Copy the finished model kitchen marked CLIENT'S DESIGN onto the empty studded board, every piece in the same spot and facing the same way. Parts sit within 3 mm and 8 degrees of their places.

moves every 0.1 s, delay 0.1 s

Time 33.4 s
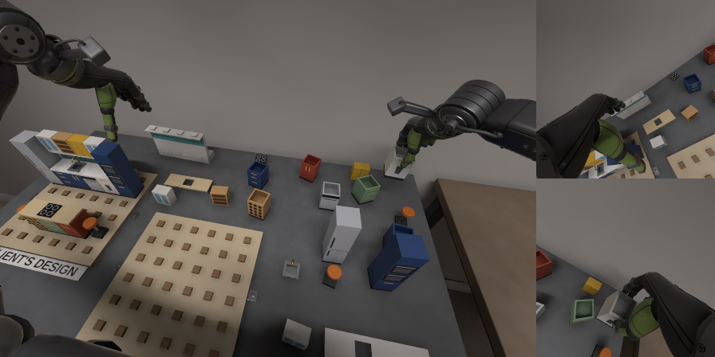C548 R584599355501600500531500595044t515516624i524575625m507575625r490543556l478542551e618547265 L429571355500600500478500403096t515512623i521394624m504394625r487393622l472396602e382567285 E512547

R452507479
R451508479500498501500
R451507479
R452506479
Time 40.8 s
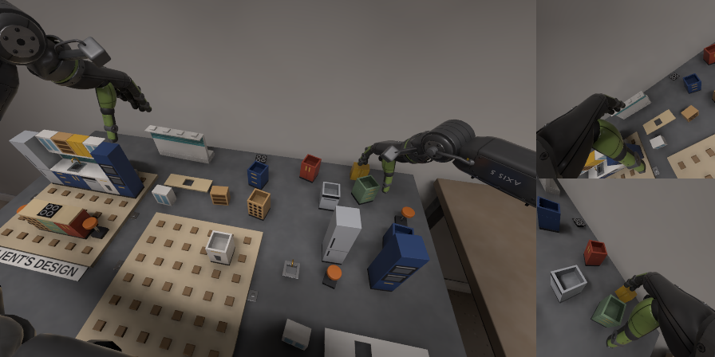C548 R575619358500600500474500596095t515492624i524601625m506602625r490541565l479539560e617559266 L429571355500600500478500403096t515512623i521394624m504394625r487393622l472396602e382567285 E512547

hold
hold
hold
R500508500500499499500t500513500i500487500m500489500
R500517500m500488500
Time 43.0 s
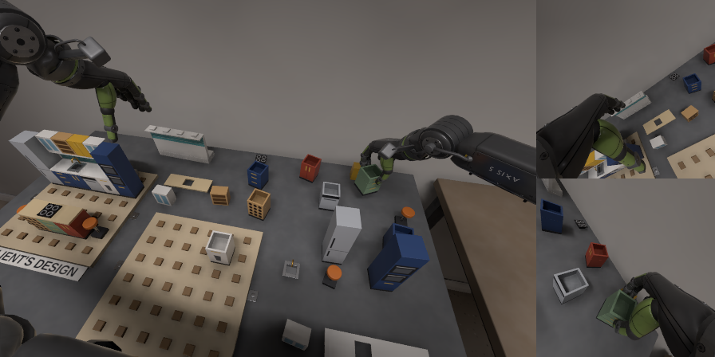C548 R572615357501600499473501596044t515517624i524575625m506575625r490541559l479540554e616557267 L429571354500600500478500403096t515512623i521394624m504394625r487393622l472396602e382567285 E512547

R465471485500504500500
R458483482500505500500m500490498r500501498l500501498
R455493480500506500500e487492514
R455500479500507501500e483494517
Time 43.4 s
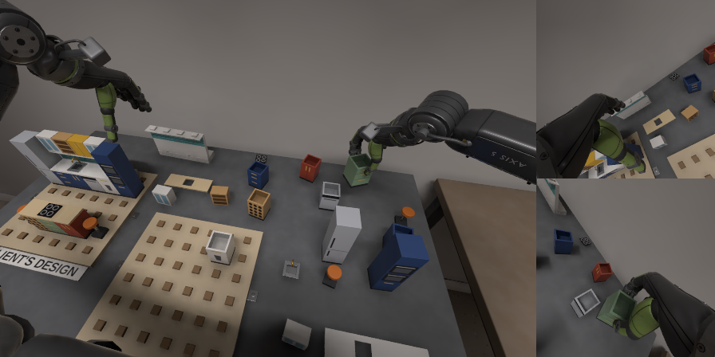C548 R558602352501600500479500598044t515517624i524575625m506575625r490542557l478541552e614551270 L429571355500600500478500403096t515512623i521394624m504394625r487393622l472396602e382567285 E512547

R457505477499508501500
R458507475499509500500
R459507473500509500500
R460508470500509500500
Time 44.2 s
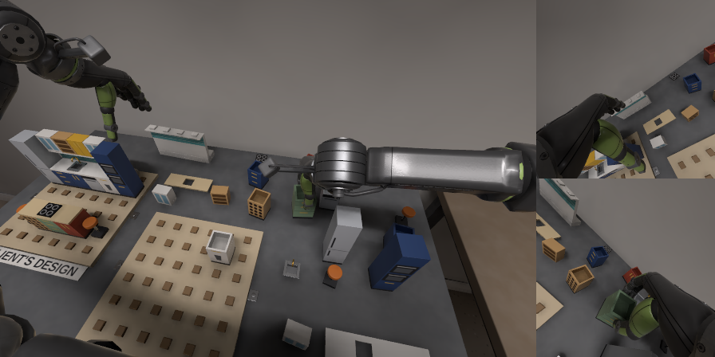C548 R521607329500600500504500600044t515517624i524575625m506575625r490542556l478542551e596551286 L429571355500600500478500403096t515512623i521394624m504394625r487393622l472396602e383567285 E512547

R468508461500508500500
R470508461499507500500
R472508461499506500500
R474506463500505500500e458498510
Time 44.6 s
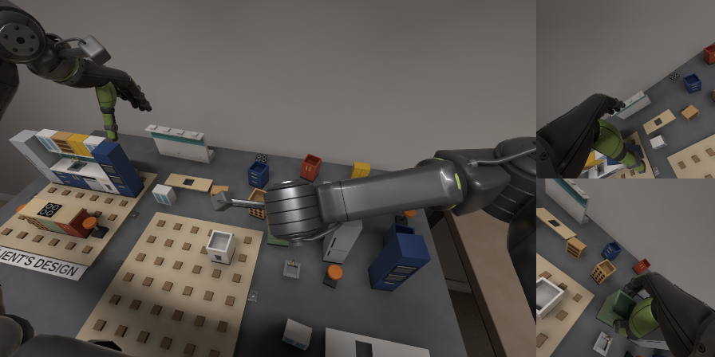C548 R506611313500600500516500599044t515517624i524575625m506575625r490542556l478542551e580554293 L430571355500600500478500403096t515512623i521394624m504394625r487393622l472396602e383567285 E512547

R480505469500503500500
R487503478500502500500e477508503
R494501488e489511501
R499500496
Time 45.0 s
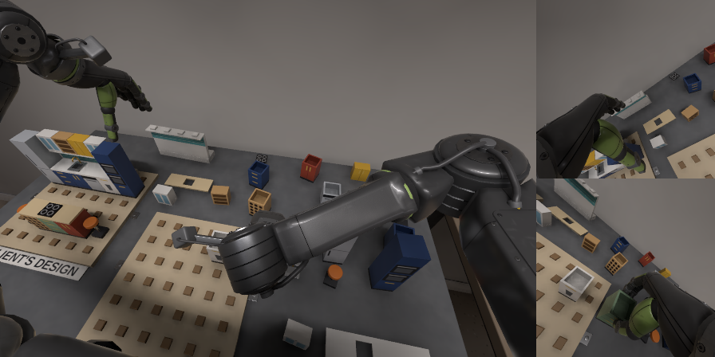C548 R497614300500600500522500598044t515517624i524575625m506575625r490542556l478542551e566556296 L430571355500600500478500403096t515512623i521394624m504394625r487393622l472396602e383567285 E512547

hold
hold
hold
B495506500
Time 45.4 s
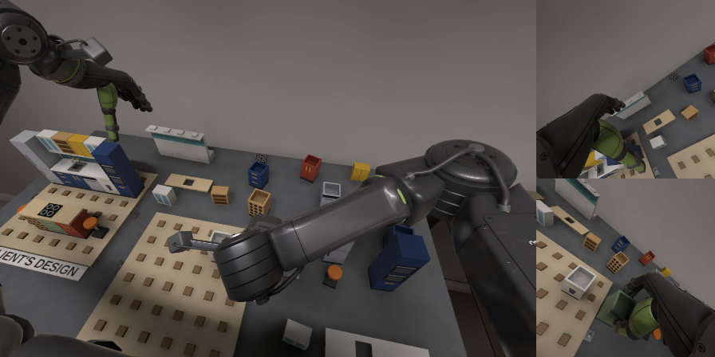C548 R496615299500600500522500598044t515517624i524575625m506575625r490542556l478542551e564558296 L430571355500600500478500403096t515512623i521394624m504394625r487393622l472396602e383567285 E512547

B486516500
B477527500
B470535500
B464541500
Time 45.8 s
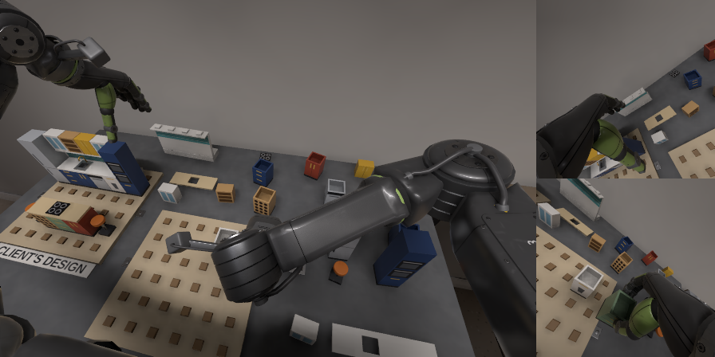C548 R495615298499600500522501598044t515517624i524575625m506575625r490542556l478542551e561558295 L429571354500600499478499403096t515512623i521394624m504394625r487393622l472396602e380567283 E512547

B461545500
B462544500
B466540500
B471534501
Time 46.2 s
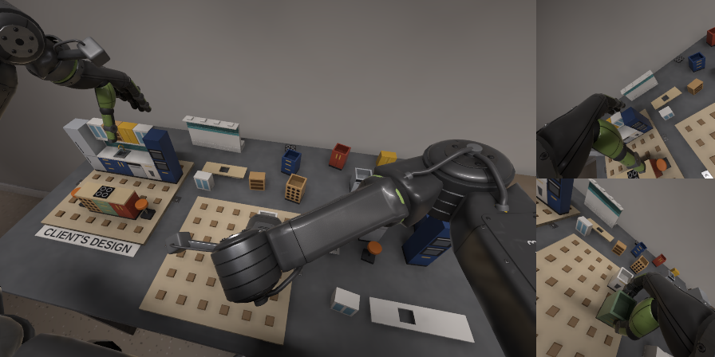C548 R496614299500600500521500598044t515517624i524575625m506575625r490542556l478542551e565558297 L430571355501600500478500402096t515512623i521394624m504394625r487393622l472396602e384567285 E512547

B477527500
R503499500 B486516500
hold
hold
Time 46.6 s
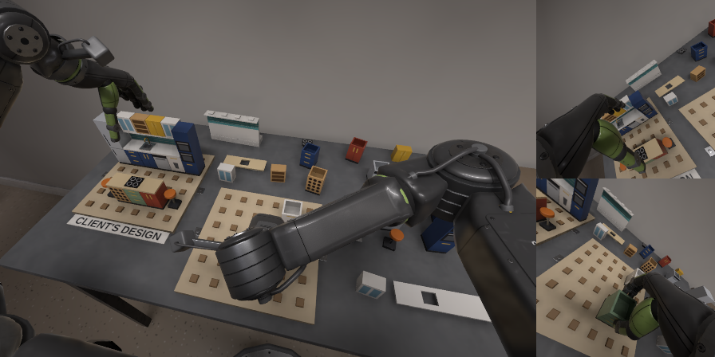C548 R498614300500600500522500598044t515517624i524575625m506575625r490542556l478542551e567558297 L431571355501600500478500403096t515512623i521394624m504394625r487393622l472396602e385567287 E512547

hold
hold
hold
hold
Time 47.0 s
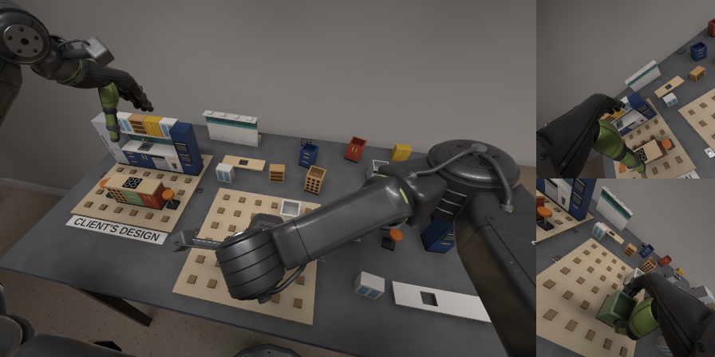C548 R496615299499600500522500598044t515517624i524575625m506575625r490542556l478542551e564558296 L430571355500600499478499403096t515512623i521394624m504394625r487393622l472396602e382567285 E512547

hold
hold
hold
hold
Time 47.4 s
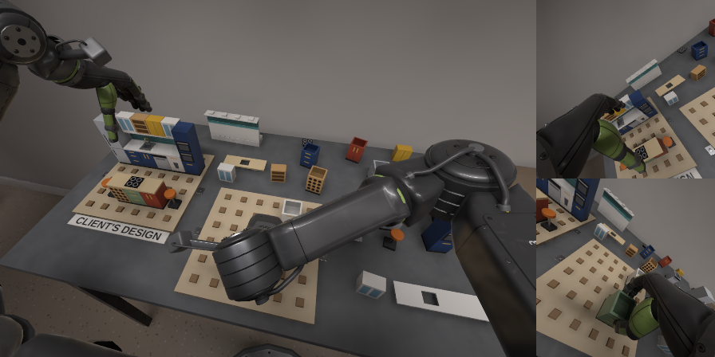C548 R496614299500600500522500598044t515517624i524575625m506575625r490542556l478542551e565558297 L430571355500600500478500403096t515512623i521394624m504394625r487393622l472396602e383567285 E512547

R500507499e499512499
R499515500e498525497
R500517500500500499500e499529496
R501514500e501525496
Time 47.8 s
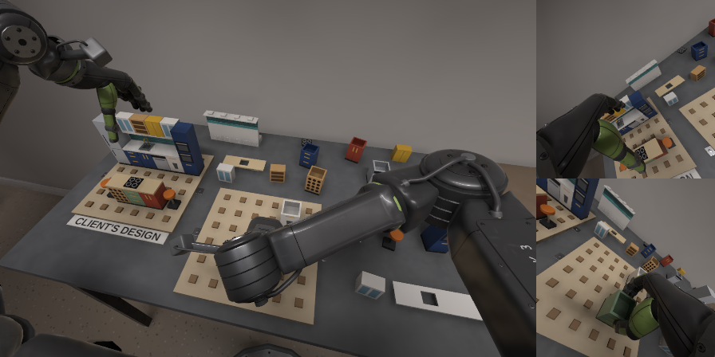C548 R496618299500600500521500598044t515517624i524575625m506575625r490542556l478542551e565563296 L430571355500600500478500403096t515512623i521394624m504394625r487393622l472396602e383567285 E512547

R501508500e501515497
Re500504499
hold
hold
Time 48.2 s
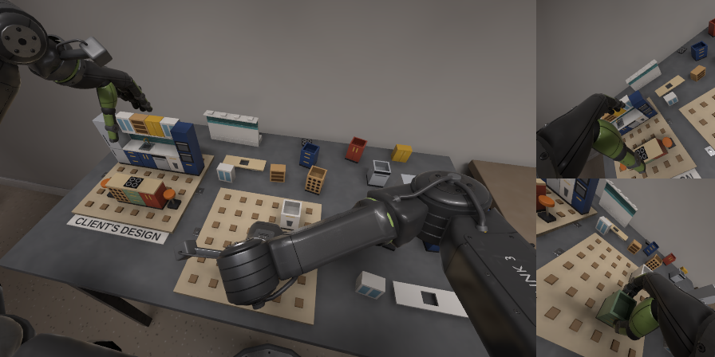C548 R496622300500600500521500598044t515517624i524575625m506575625r490542556l478542551e565570295 L430571355500600500478500403096t515512623i521394624m504394625r487393622l472396602e383567285 E512547

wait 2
R501500499
R501501499
R502503499
R502504499
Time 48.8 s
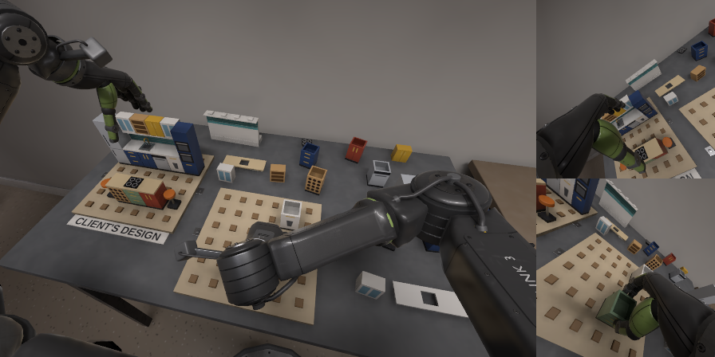C548 R496623300500600500521500598044t515517624i524575625m506575625r490542556l478542551e565570295 L430571355500600500478500403096t515512623i521394624m504394625r487393622l472396602e383567285 E512547

R501504499
R500503499
R500503498
R501504498
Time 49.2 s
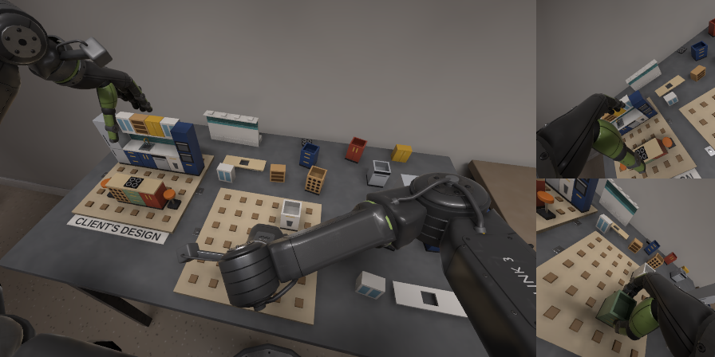C548 R496625300500600500522500598044t515517624i524575625m506575625r490542556l478542551e565571294 L430571355500600500478500403096t515512623i521394624m504394625r487393622l472396602e383567285 E512547

R501503499
hold
hold
Rt500510499i500495500m500495499
R501499499t499500500i500499500m500499500
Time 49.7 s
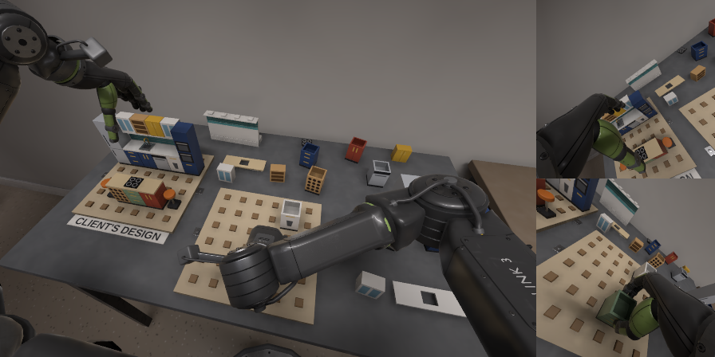C548 R496626300500600500522500598044t515516624i524575625m506575625r490542556l478542551e565572294 L430571355500600500478500403096t515512623i521394624m504394625r487393622l472396602e383567285 E512547

Rt500498500i500502500m500502500
Rt500496500i500504500m500504500
Rt500494500i500507500m500508500r500499502l500499501
Rr500498506l501497503
Rt500498500m500504500r500499505l501498505
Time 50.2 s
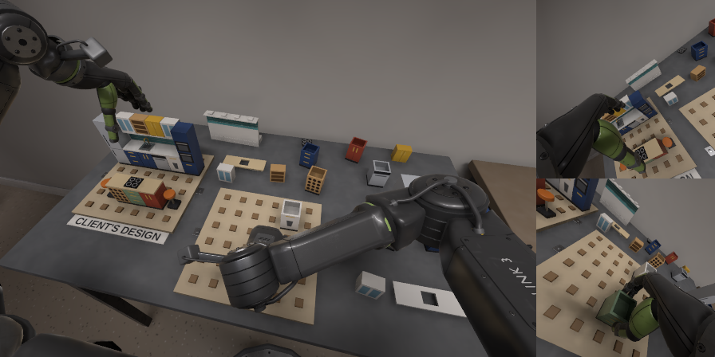C548 R496626300500600500521500598055t514511624i524581625m506581626r490541557l478541551e565571294 L430571355500600500478500403096t515512623i521394624m504394625r487393622l472396602e383567285 E512547

R501497499t501496500i500505500m500505500
R502486500t501485500i500516500m500516500r500500502l500500502
R505475502t501484500i500517500m500517500r500500502l500500502e502472505
R516473511t500487500e515453505
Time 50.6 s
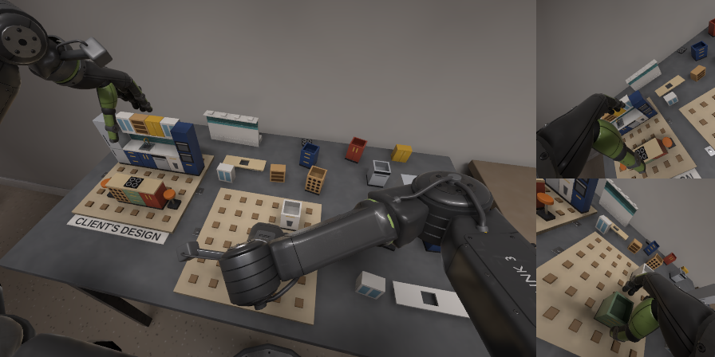C548 R497622300500600500521500598078t515501625i524593626m506593626r490540562l479539556e566570295 L430571355500600500478500403096t515512623i521394624m504394625r487393622l472396602e383567285 E512547

R529476521i500505499r500500502l500500502e530460498
R537484528i500502500r500500502l500500502 Le500499500
R541491531i500501500
R542498532501500500500r500500502l500500502
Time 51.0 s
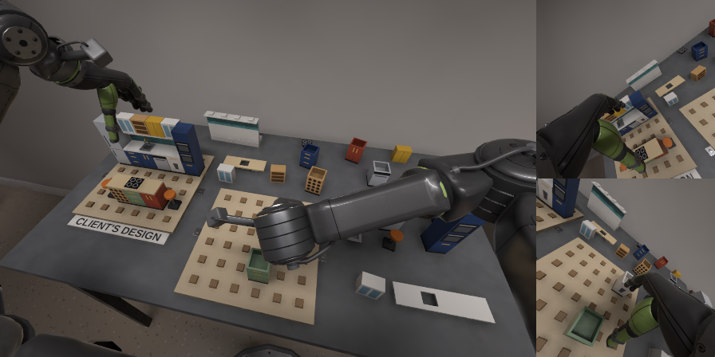C548 R510614311501600499522500598095t515493624i524602625m506601626r490540564l478539558e578555294 L430571355500600500478500403096t515512623i521394624m504394625r487393622l472396602e383566285 E512547

R542498532
R541501531
R541501532
R542502532
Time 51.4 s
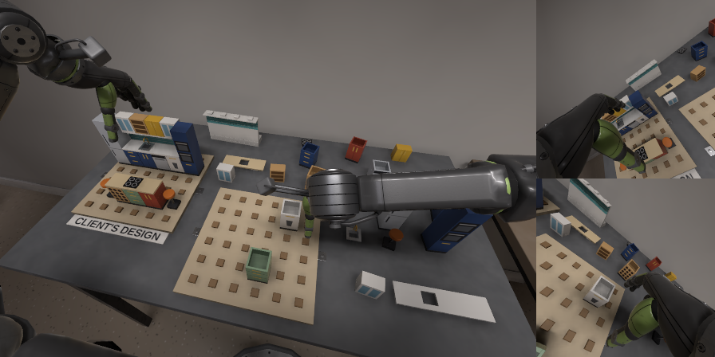C548 R528614325501600500521500598095t515492624i524602625m506601626r490540566l478539560e596552286 L430571355500600500478500403096t515512623i521394624m504394625r487393622l472396602e383567285 E512547

R542502532
R542501532
R542501532
R541502531501500501500
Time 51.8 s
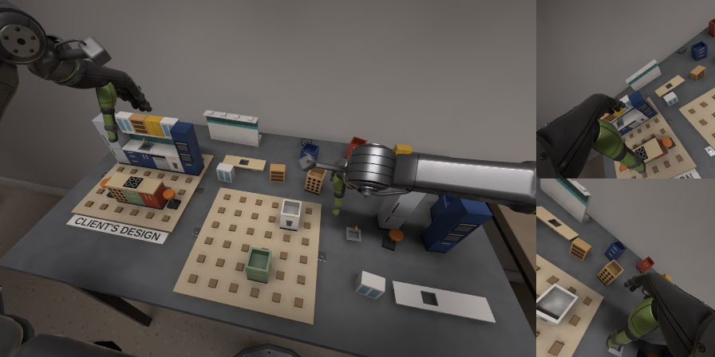C548 R546616340501600500521500598095t515492624i524602625m506601626r490540566l478539560e606552278 L429571355500600500478500403096t515512623i521394624m504394625r487393622l472396602e382567285 E512547

R541502531
R542501531
R542501532
R541502532
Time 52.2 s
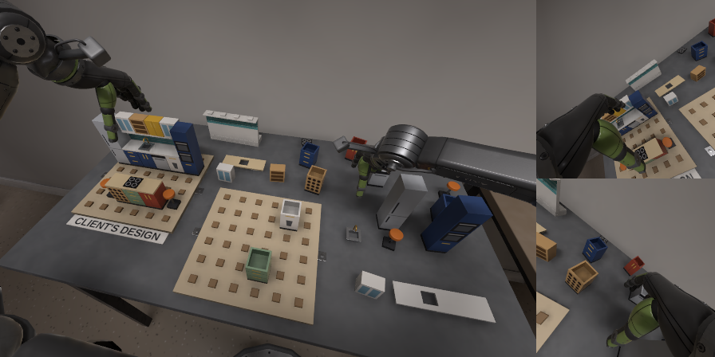C548 R564617354500600500521500598095t515492624i524602625m506601626r490540566l478539560e611553273 L429571355500600500478500403096t515512623i521394624m504394625r487393622l472396602e382567285 E512547

R541502531
R540502530
R538501529
R531501523
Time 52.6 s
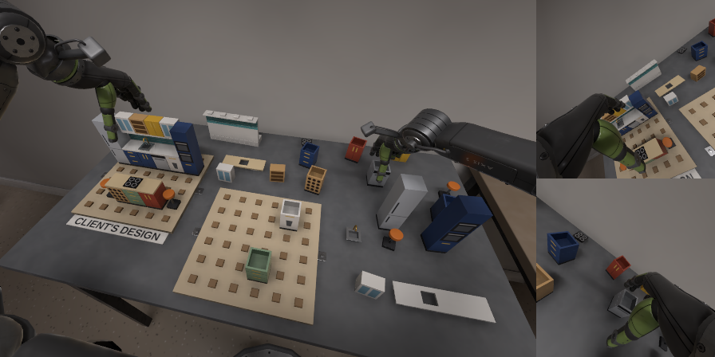C548 R582618368500600500521500598095t515492624i524602625m506601626r490540566l478539560e610555274 L429571355500600500478500403096t515512623i521394624m504394625r487393622l472396602e382567285 E512547

R522500516
R511500507
R503499501
hold
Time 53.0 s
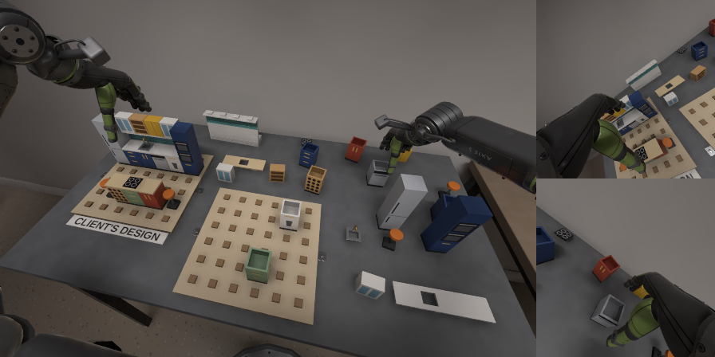C548 R590619374500600500521500598095t515492624i524602625m506601626r490540566l478539560e607556277 L429571354500600500478500403096t515512623i521394624m504394625r487393622l472396602e382567284 E512547

hold
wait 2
R499499499
hold
hold
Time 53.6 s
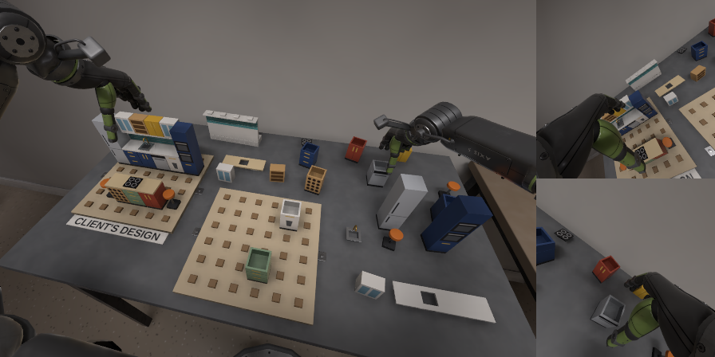C548 R590619375500600500521500598095t515492624i524602625m506601626r490540566l478539560e607556277 L429571354500600500478500403096t515512623i521394624m504394625r487393622l472396602e382567285 E512547

hold
R500508499t500513500i500488500m500489500
R499518500500499499500
R500521499t500511500i500490500m500489500
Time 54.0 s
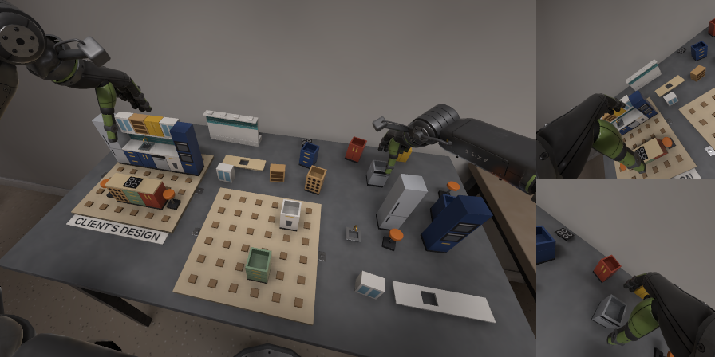C548 R589621375500600500521500598081t515499625i524594626m506596626r490540566l478539560e607557277 L429571354500600500478500403096t515512623i521394624m504394625r487393622l472396602e382567285 E512547

R501518499500500500500t500511500i500490500m500488500
R501513499t500513500i500489500m500488500
R501508498t500512500i500490500m500488500
Rt500510500i500489500
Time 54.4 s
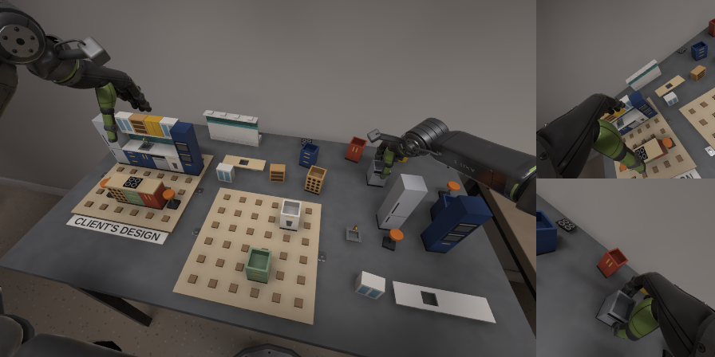C548 R590629375501600500521500598052t515514625i524581626m506581626r490540566l478539560e605561278 L429571354500600500478500403096t515512623i521394624m504394625r487393622l472396602e382567285 E512547

Rt500502500i500495500m500494500
R500499499i500498499m500497499
Rt501509498i499496499m500495498r500500498l501500498
Rt501519496i499493498m500493497r500500497
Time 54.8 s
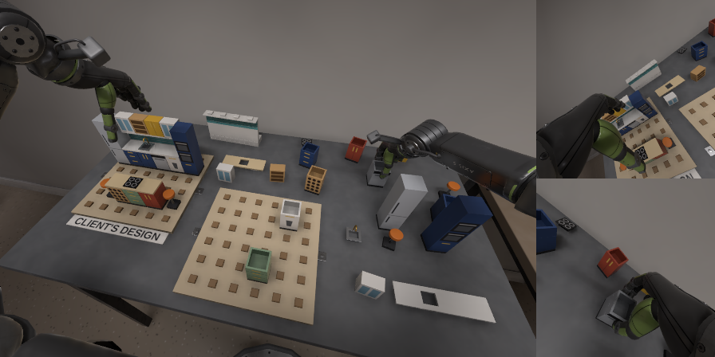C548 R589629375501600500521500598046t515515625i524576625m506576626r490540566l478539560e605562278 L429571354500600500478500403096t515512623i521394624m504394625r487393622l472396602e382567285 E512547

Rt502521496i499492499m500491498l501500497
R500497498t501521496i499489499m500489498r500500497l501500497
R500486498r499500497
R500474498i499489498m499489497l500500498
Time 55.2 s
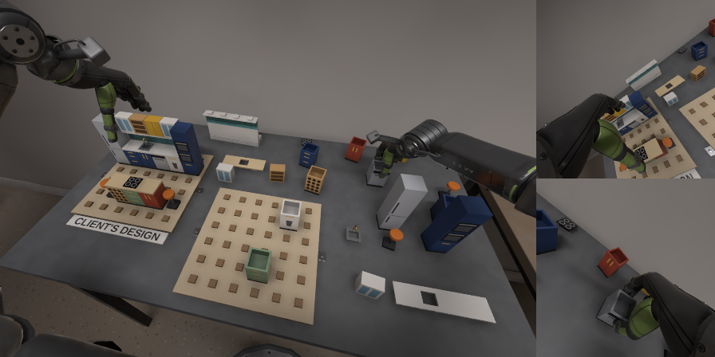C548 R589629375501600500521500598044t515518624i524576626m507576626r491540562l479539556e605562278 L429571354500600500478500403096t515512623i521394624m504394625r487393622l472396602e382567284 E512547

R494466496r500500497l500500498
R485466491
R472474485r500501497l500501498
R460484481
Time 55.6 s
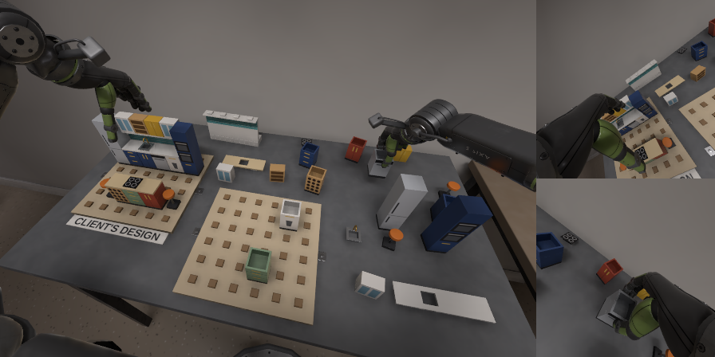C548 R585615373501600500521499598044t515517624i524575625m506576625r490540559l479539554e607555277 L429571354500600500478500403096t515512623i521394624m504394625r487393622l472396602e382567285 E512547

R454488479
R454489478r500501498l500501498
R454489478
R455489478
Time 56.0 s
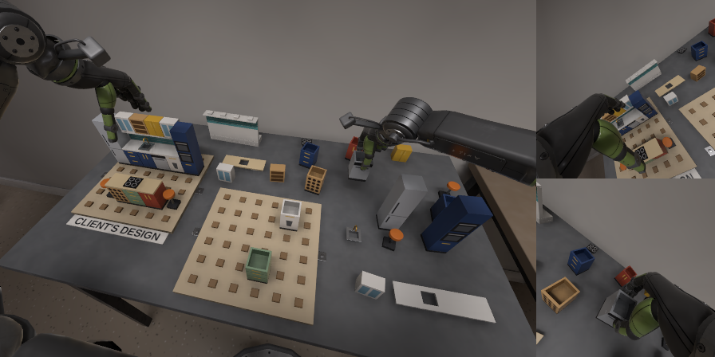C548 R564610364501600501521499598044t515517624i524575625m506576625r490541557l478541552e607551277 L429571354500600500478500403096t515512623i521394624m504394625r487393622l472396602e382567285 E512547

R455489479499501501500r499502499l500501499
R455490478
R454490478
R454489478
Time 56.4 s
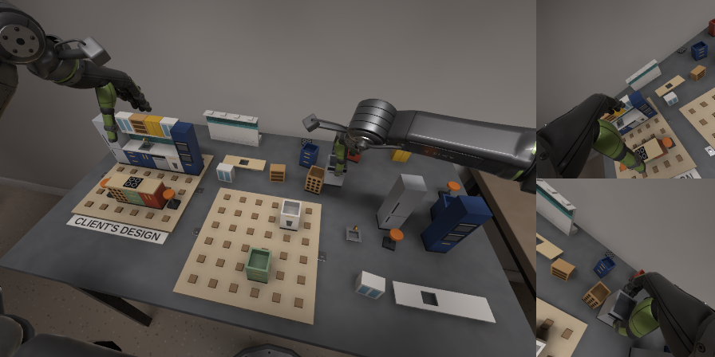C548 R544606355501600500522500598044t515517624i524575625m506576625r490543556l478542551e601548282 L429571354500600500478500403096t515512623i521394624m504394625r487393622l472396602e382567285 E512547

R455489478
R454489478
R455489478
R455489478
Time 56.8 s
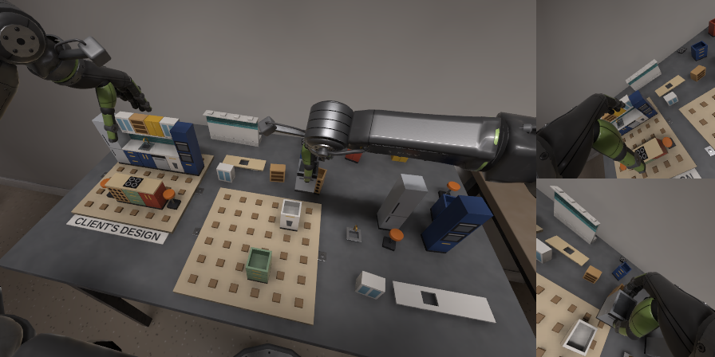C548 R523602346500600500522500598044t515517624i524575625m506576625r489543556l478542551e590545288 L430571354500600500478500403096t515512623i521394624m504394625r487393622l472396602e382567285 E512547

R457491479
R461495481
R473510486
R485527492
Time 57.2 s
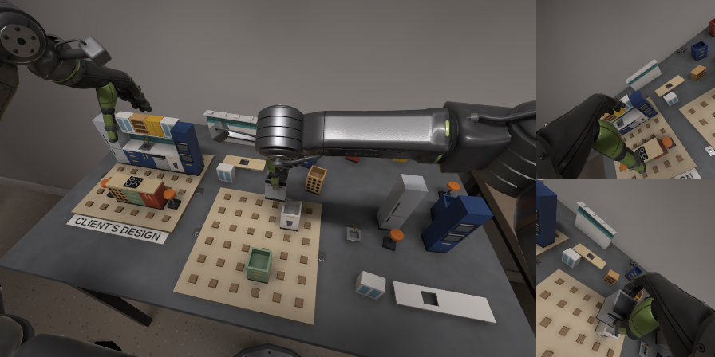C548 R505599338500600500522500598044t515517624i524575625m506576625r489543556l478542551e577542293 L430571354500600500478500403096t515512623i521394624m504394625r487393622l472396602e383567285 E512547

R495540496
R500544499
R501537499
R501525499
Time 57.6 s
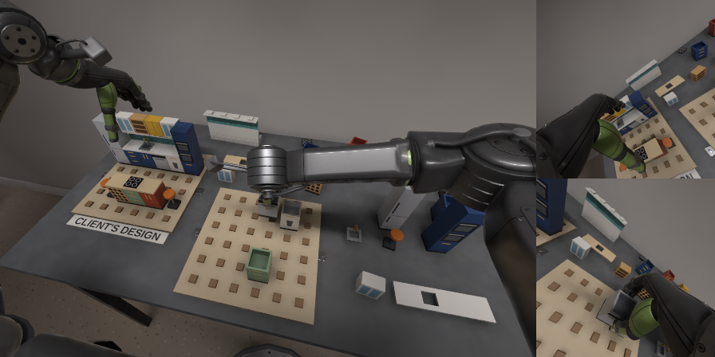C548 R502617337500600500522500598044t515517624i524575625m506576625r489543556l478542551e572551295 L430571354500600500478500403096t515512623i521394624m504394625r487393622l472396602e383567285 E512547

R500512498
hold
hold
hold
